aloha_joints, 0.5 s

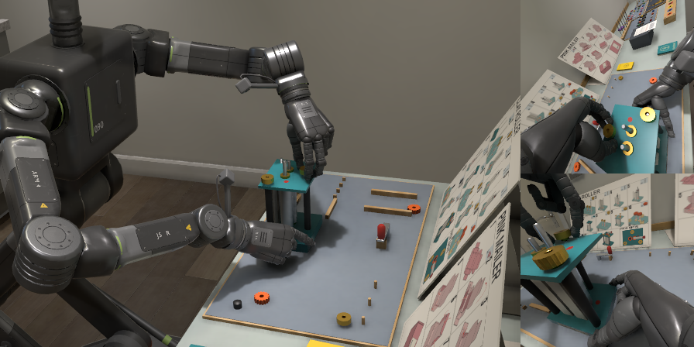R joints 64 49 -87 109 28 -24 105, 490 -47 26, 0 77 -64, 100 1 0, 67, tips 15 -8 124, 15 102 125, 6 45 63, -10 43 56, -22 42 51. L joints 80 25 -63 97 65 -77 22, 522 7 169, 0 0 -100, -71 70 0, 25, tips 15 -27 125, 24 -68 125, 6 -67 125, -10 -41 58, -22 -40 53. Torso joints 251. Base. Camera 896 -1253 821, -31 84 -45, 94 32 -6
[1.388, 0.432, -1.105, 1.699, 1.127, -1.347, 0.378, 0.27, 0.015, -0.027, 0.125, 0.024, -0.068, 0.125, 0.006, -0.067, 0.125, -0.010, -0.041, 0.058, -0.022, -0.040, 0.053, 1.121, 0.856, -1.520, 1.898, 0.494, -0.414, 1.835, 0.69, 0.015, -0.008, 0.124, 0.015, 0.102, 0.125, 0.006, 0.045, 0.063, -0.010, 0.043, 0.056, -0.022, 0.042, 0.051, 0.251, 0.000, 0.000, 0.000]

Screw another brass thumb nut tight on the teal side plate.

[1.422, 0.289, -1.183, 1.753, 0.756, -1.746, 1.221, 0.05, 0.016, -0.034, 0.124, 0.024, -0.064, 0.125, 0.006, -0.064, 0.125, -0.010, -0.040, 0.067, -0.021, -0.039, 0.059, 1.124, 0.854, -1.524, 1.895, 0.499, -0.413, 1.832, 0.54, 0.014, 0.017, 0.127, 0.016, 0.077, 0.128, 0.006, 0.044, 0.063, -0.010, 0.043, 0.056, -0.021, 0.041, 0.051, 0.251, 0.000, 0.000, 0.000]
